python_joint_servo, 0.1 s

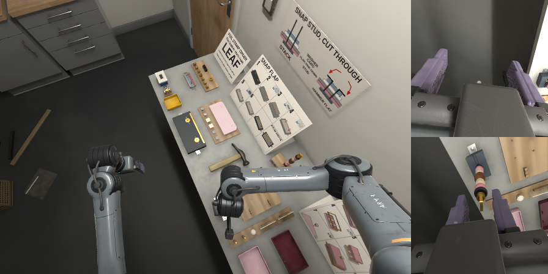R joints 40 27 -92 107 -76 -49 162, 230 -87 208, 0 0 -100, 4 -100 0, 38. L joints -2 -1 3 102 -2 -100 -1, 420 260 264, 0 0 -100, 0 -100 0, 94. Torso joints 756. Base. Camera 215 -9 1043, 36 -6 -93, -17 -99 0
right.servo_j([0.704, 0.478, -1.610, 1.868, -1.330, -0.858, 2.825])
right.gripper.move(0.038)
left.servo_j([-0.035, -0.009, 0.051, 1.786, -0.040, -1.751, -0.011])
left.gripper.move(0.094)
torso.move(0.756)
base.move(0.000, 0.000, 0.000)

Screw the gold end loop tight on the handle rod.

right.servo_j([0.777, 0.467, -1.705, 1.874, -1.276, -0.821, 2.388])
left.servo_j([-0.035, -0.009, 0.051, 1.783, -0.040, -1.748, -0.011])
torso.move(0.757)
